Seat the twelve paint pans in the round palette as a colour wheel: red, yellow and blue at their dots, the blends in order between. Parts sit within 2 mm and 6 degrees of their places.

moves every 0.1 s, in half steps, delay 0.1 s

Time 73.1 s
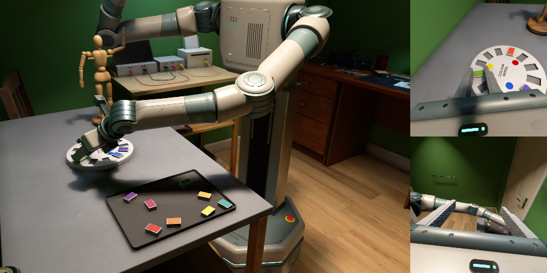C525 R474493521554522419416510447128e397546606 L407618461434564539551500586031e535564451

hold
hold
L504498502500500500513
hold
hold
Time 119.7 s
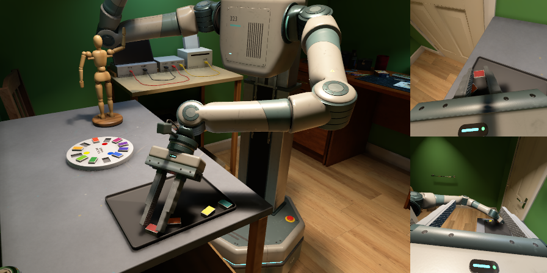C525 R474493521554522419416510447128e397546606 L473620384469571437410500545031e579563432

L499462503
L493446517500504500500
L481444540500510500500
L464450571500520500500
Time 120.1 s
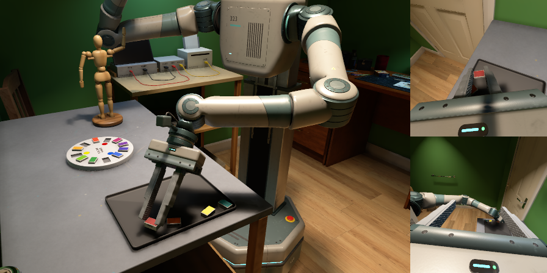C525 R474493521554522419416510447128e397546606 L472615385468571437411500546031e579562431

L451460597500528500500e486486497
L440470617500534500500e478490500
L435478628500538500500e472492502
L433484632500538500500
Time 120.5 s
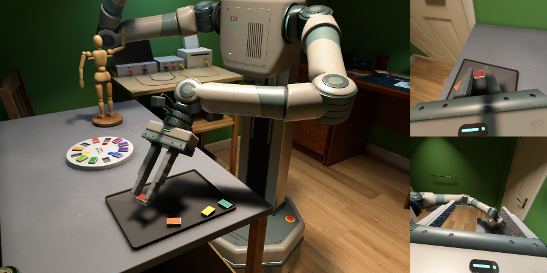C525 R474493521554522419416510447128e397546606 L465609399460571442418501558031e577559431

L433488634500538500500
L434494633501538502500
L433496634501540502500
L434498633501540502500e453502513
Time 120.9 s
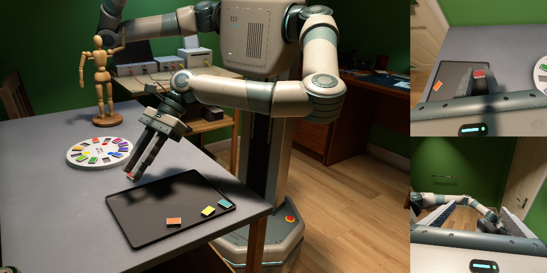C525 R474493521554522419416510447128e397546606 L454607420449571452432501573031e572560432

L433498634500540500500
L434498633500538500500
L434498636502540499500
L435498635502540499500
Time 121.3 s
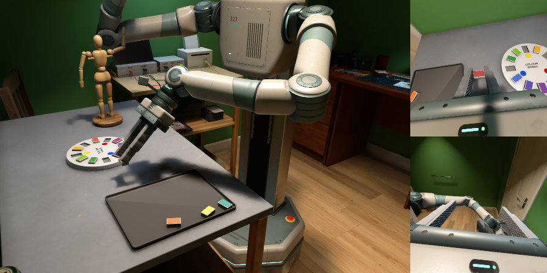C525 R474493521554522419416510447128e397546606 L443607441439571464449501586031e564560434

L435498635500540500500e437500524
L434498633501540502500e435500528
L434500633501538502500e430498532
L434504633501538502500e430502536
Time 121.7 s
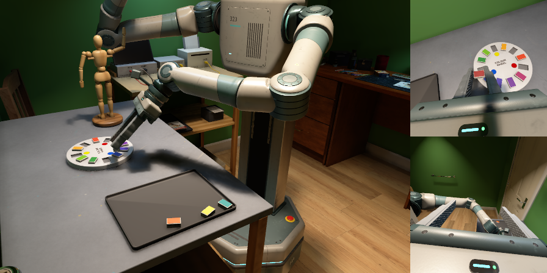C525 R474493521554522419416510447128e397546606 L432607462433571478469501595031e554561438

L437508634501538502500e430502539
L440512627500538500500
L446516618500534500500
L455520597500528500500
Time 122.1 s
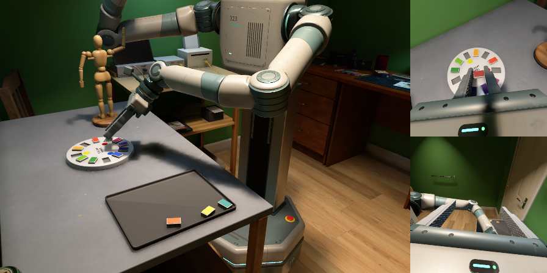C525 R474493521554522419416510447128e397546606 L421609483430571492489501599031e543561444

L467524572501522502500
L481524543
L493522522
L501514509
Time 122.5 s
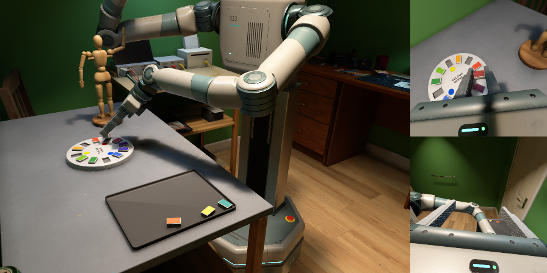C525 R474493521554522419416510447128e397546606 L416613494430571500500500600031e536563449

L502508503
hold
hold
hold
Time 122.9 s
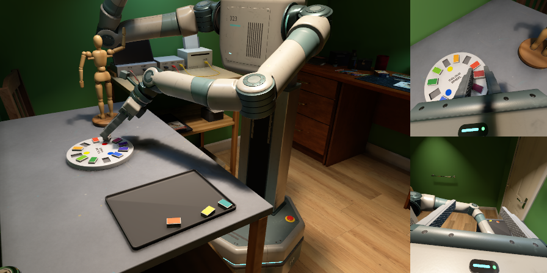C525 R474493521554522419416510447128e397546606 L416615495430571501501500600031e536564450

hold
hold
L504496499
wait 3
L504498499
L503502498
L503506498
L503510498
L503512501
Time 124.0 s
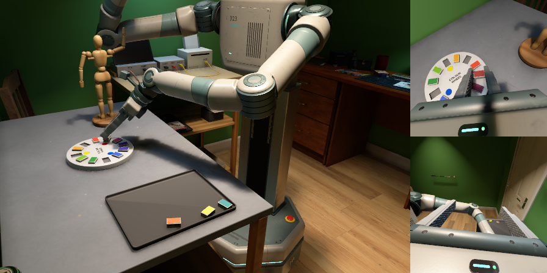C525 R474493521554522419416510447128e397546606 L416615494430571501501500600031e536564450

L503512501
L503510501
L503508501
hold
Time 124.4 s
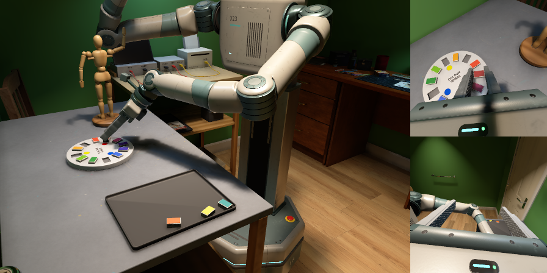C525 R474493521554522419416510447128e397546606 L416617494429571501501500600031e537566451

hold
hold
L504498499500500500513
hold
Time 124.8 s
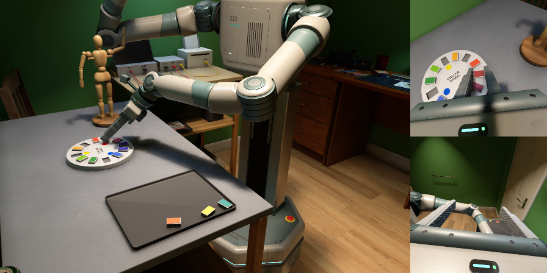C525 R474493521554522419416510447128e397546606 L416618494430571501501500600031e537566451

hold
hold
L501494502
L501478502e492482496
L504462499
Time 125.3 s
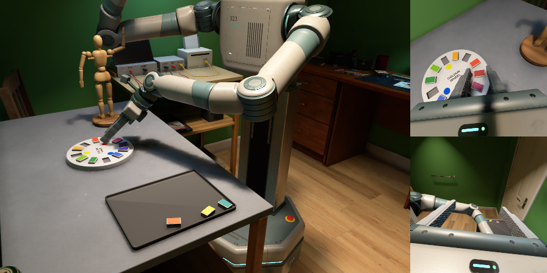C525 R474493521554522419416510447128e397546606 L416618494430571501501500600044e537566451

L519450485500494500500
L538450467498486501500
L566458444499474503500
L587470425499466503500e566504462
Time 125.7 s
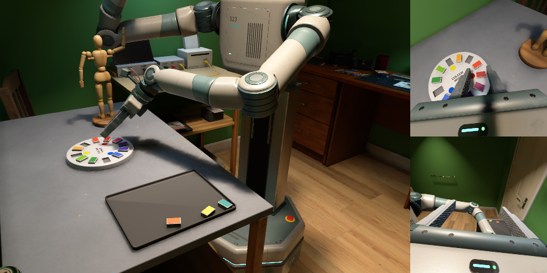C525 R474493521554522419416510447128e397546606 L418612492430571499498500600044e538563448

L603478409499460503500e581510459
L610484402499458503494e585508458
L612490403499460503500
L613492400499462503500
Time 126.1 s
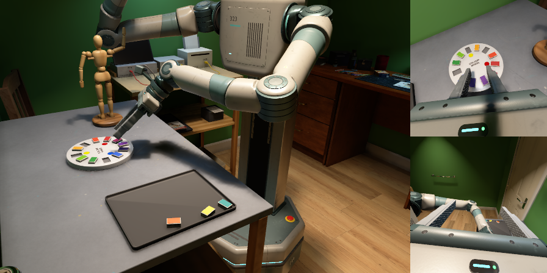C525 R474493521554522419416510447128e397546606 L432608480430570485479500598044e549564442

L614494401498464501500
L614496401498464501500e596504470
L614498401498466501500e599498470
L614498401498468501500e603496473
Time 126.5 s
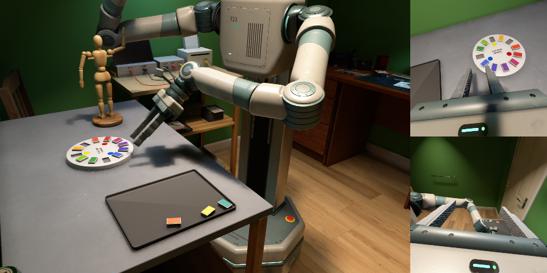C525 R474493521554522419416510447128e397546606 L450607464434569471460500592038e565566436

L614500401498470501500e608496476
L614498401498472501500e610492480
L612498403498476501500e612486483
L614498401498478501500e616484488
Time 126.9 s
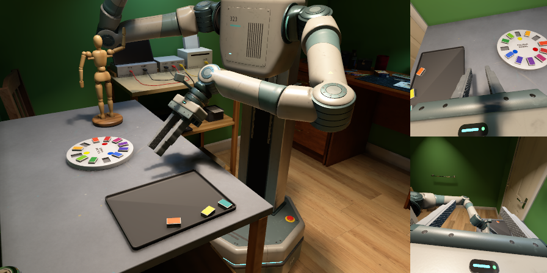C525 R474493521554522419416510447128e397546606 L467607448439568460445500584038e581565432

L612500403498478501500e618482491
L614500404498480501500e617478497
L612502405498482501500
L611504404500484500500
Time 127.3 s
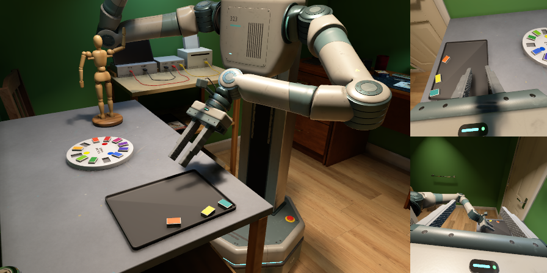C525 R474493521554522419416510447128e397546606 L485607433443567452436500576038e600562430

L610510406500486500500
L607514409500488500500e615470515
L598518417e600470518
L582520429498494501500
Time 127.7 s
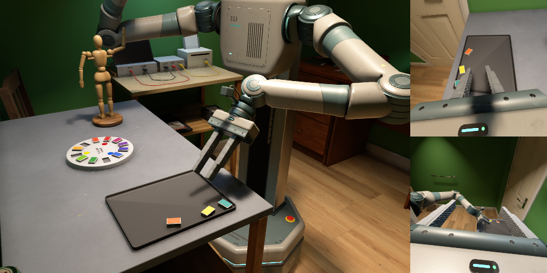C525 R474493521554522419416510447128e397546606 L502609418447567448430500571038e620558432

L561524451
L539526468
L521518485
hold
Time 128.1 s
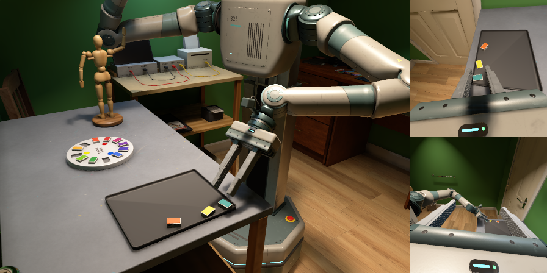C525 R474493521554522419416510447128e397546606 L513613408448567446428500569038e631555435

hold
hold
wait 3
L498498504
hold
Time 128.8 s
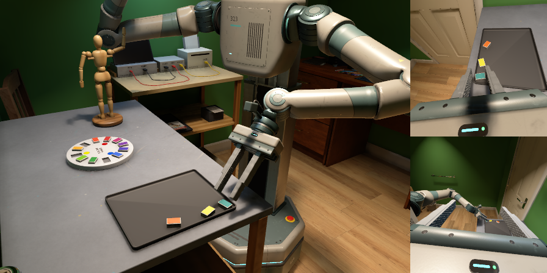C525 R474493521554522419416510447128e397546606 L514614407449567446428500569038e632556435

hold
hold
hold
L498508501
L499518498
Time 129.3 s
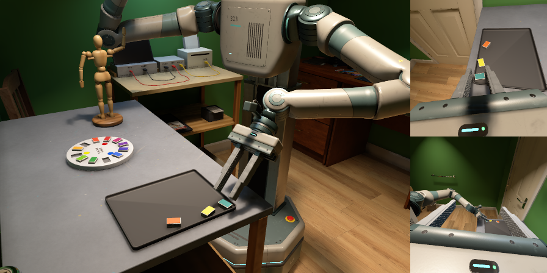C525 R474493521554522419416510447128e397546606 L514614408449567446428500569038e632556435

L499526498
L500526500
L501522502
L501516502
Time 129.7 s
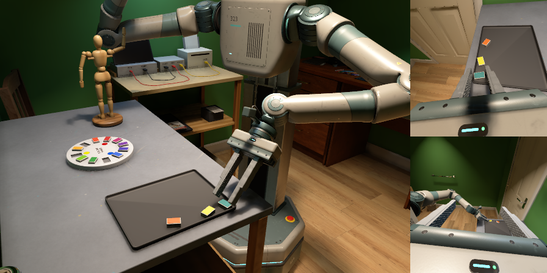C525 R474493521554522419416510447128e397546606 L513618407449567446428500569038e631558435

hold
hold
L501500502
L501498502500500500487
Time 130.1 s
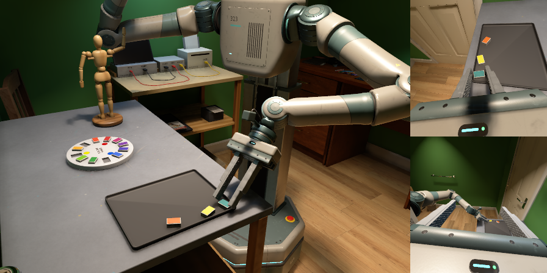C525 R474493521554522419416510447128e397546606 L513620407449567446428500569038e631559436

hold
L501498502
hold
hold
L501498502500500500493
L501498502500500500504
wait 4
L501480502
L498462504e494480492
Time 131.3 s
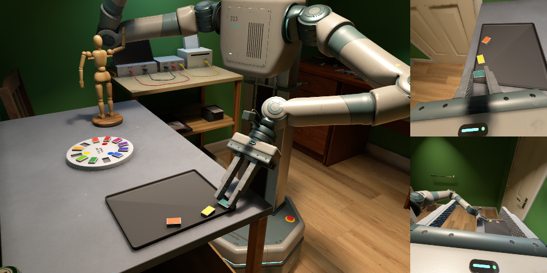C525 R474493521554522419416510447128e397546606 L513620407449567446428500569031e631559436

L482446513
L461444525500502500500
L430452543500506500500
L403460557499510498500
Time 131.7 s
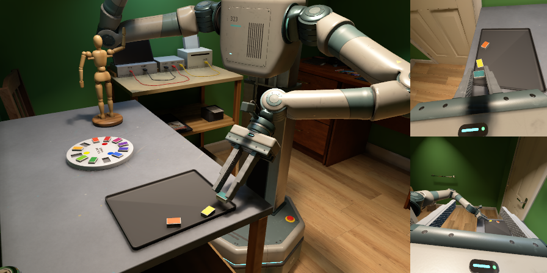C525 R474493521554522419416510447128e397546606 L511613409448567447428500569031e629556434

L384470568500512500500e382518477
L376478574500512500500e374520480
L373484576500512500500e369522486
L372490579500512500500e365524494
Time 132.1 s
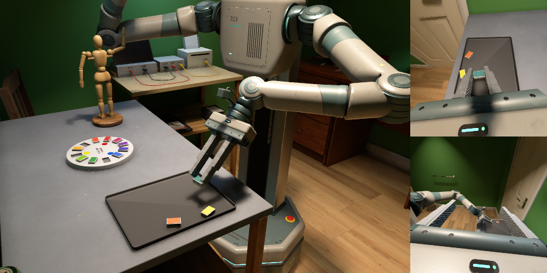C525 R474493521554522419416510447128e397546606 L495608418446567449432500573031e614559431

L372492579500514500500e365522501
L374494578498514501500e365520509
L374496578498514501500e367518515
L374498578499512503500e366514520
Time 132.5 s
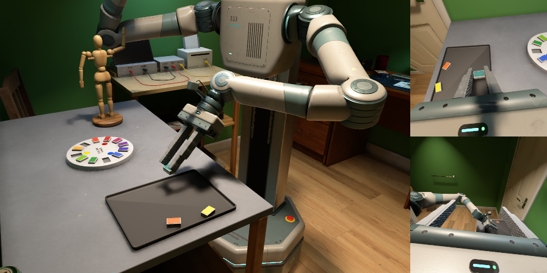C525 R474493521554522419416510447128e397546606 L474607430443567453437500578031e592562430

L373498576501512502500e367512526
L374500578500512500500e369510532
L374504578500512500500
L375508577500512500500
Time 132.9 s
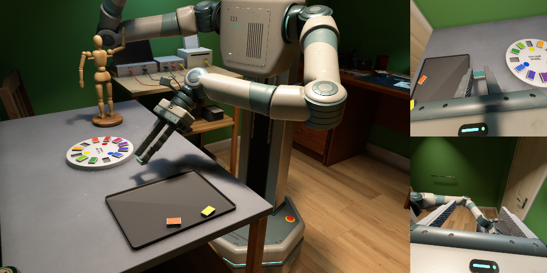C525 R474493521554522419416510447128e397546606 L454607442439567457442500582031e571564434

L379512574501512502500
L387514569501512502500e396510550
L406520558499510503500e417512545
L430524543498508501500e437508536
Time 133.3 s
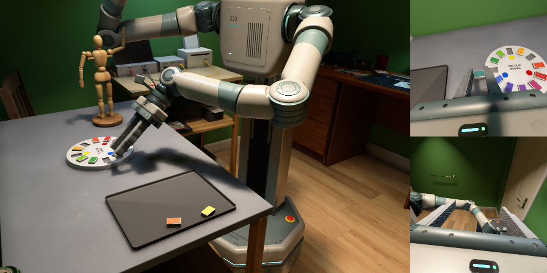C525 R474493521554522419416510447128e397546606 L434609453437567461448500585031e553566441

L461526527e464512525
L482522513e484514516
L496516505e496510508
Le498506504
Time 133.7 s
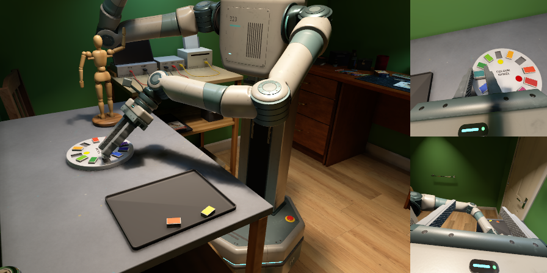C525 R474493521554522419416510447128e397546606 L425614459436567463450501587031e545568446

hold
hold
hold
hold
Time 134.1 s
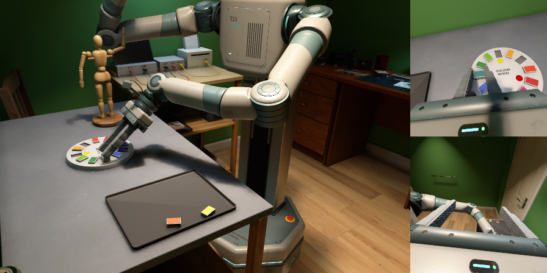C525 R474493521554522419416510447128e397546606 L425615459436567463451501587031e545569446

hold
hold
L504496499
L506496498
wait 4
L503500501
L503504501
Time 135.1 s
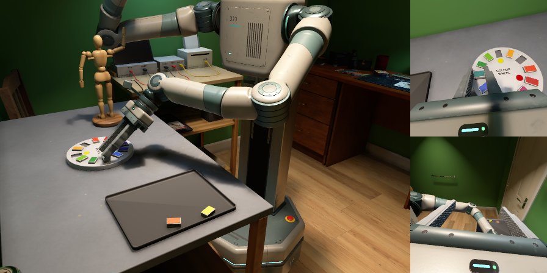C525 R474493521554522419416510447128e397546606 L425615459436567463451501587031e545568446

L503508501
L503512501
L503512501
L503512501
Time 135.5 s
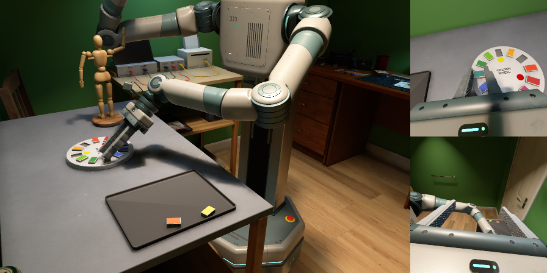C525 R474493521554522419416510447128e397546606 L425616459436567463451501587031e545569446

L502508499
hold
L502500499
L503500501500500500500
hold
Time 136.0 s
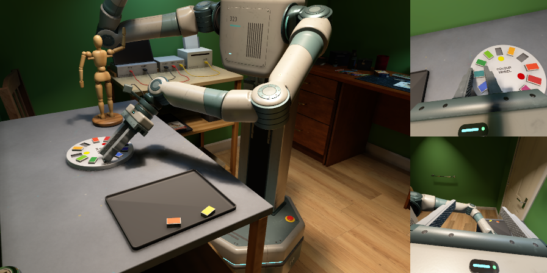C525 R474493521554522419416510447128e397546606 L425618459435567463451500587031e545570447

hold
L503500501500500500513
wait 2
L503496501
L503486501
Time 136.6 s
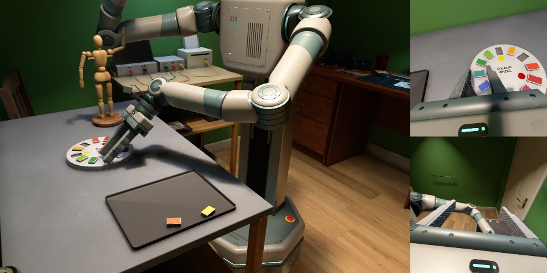C525 R474493521554522419416510447128e397546606 L425618459436567463451500587044e545571447

L503468501
L512454492
L530448479500496500500
L556456458500492500500
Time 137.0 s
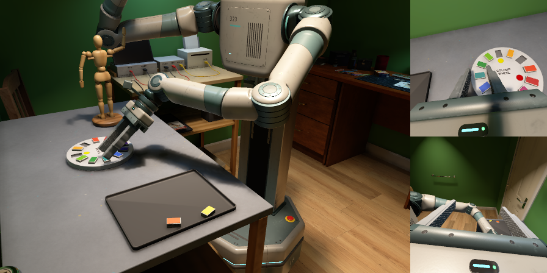C525 R474493521554522419416510447128e397546606 L426614458435567463451500587044e545569446

L583464437500488500500e568482458
L605474423500484500500e587484454
L615480413500484500500e601484452
L619486412500482500482e607490458
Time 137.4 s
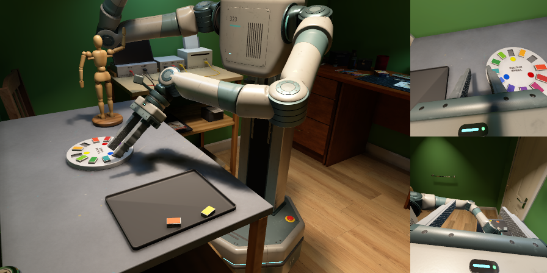C525 R474493521554522419416510447128e397546606 L438608449438567459445500584044e554566440

L621492411498482501500e610492462
L623494410498482501500e614492467
L621496408498482501500e613490473
L623498407500482500500e616490478
